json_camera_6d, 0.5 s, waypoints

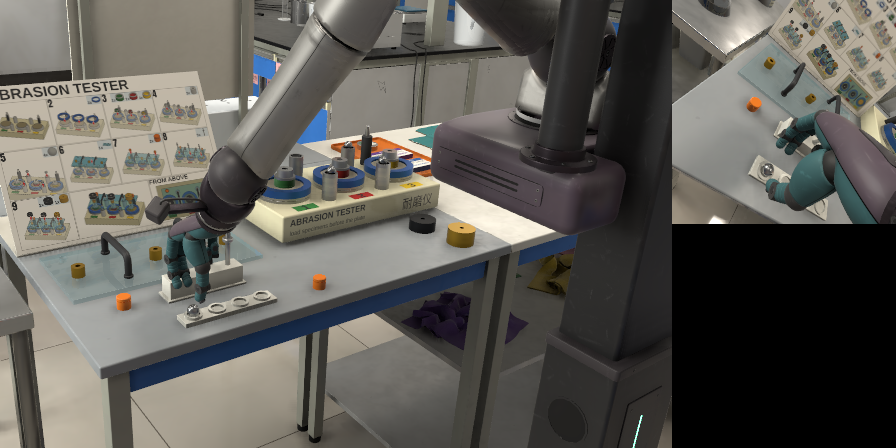R -215 92 1109, -5 92 39, -61 -33 72, 40, tips 15 19 124, 24 74 125, 7 74 126, -10 40 66, -21 39 59. Base. Camera 584, 6 -92 -39
{"arm": {"position": [-0.215, 0.092, 1.109], "rotation": [-0.791, 0.204, -0.576, -0.610, -0.333, 0.720], "gripper": 0.040, "thumb": [0.015, 0.019, 0.124], "index": [0.024, 0.074, 0.125], "middle": [0.007, 0.074, 0.126], "ring": [-0.010, 0.040, 0.066], "little": [-0.021, 0.039, 0.059]}, "base": [0.000, 0.000, 0.000]}

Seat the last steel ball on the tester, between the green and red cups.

{"arm": {"position": [-0.218, 0.123, 1.121], "rotation": [-0.791, 0.197, -0.579, -0.609, -0.334, 0.719], "gripper": 0.024, "thumb": [0.015, 0.025, 0.124], "index": [0.024, 0.066, 0.125], "middle": [0.007, 0.063, 0.125], "ring": [-0.010, 0.040, 0.066], "little": [-0.021, 0.039, 0.059]}, "base": [0.000, 0.000, 0.000]}
